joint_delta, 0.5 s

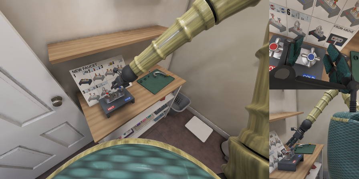R joints 139 11 48 129 -125 -29 -79, 607 142 181, 50 42 -76, 65 -76 0, 63. Torso joints 586. Base. Head 3 46. Camera 130 4 616, 70 4 -72, 5 -100 0

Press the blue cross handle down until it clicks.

R508498498499510507495500
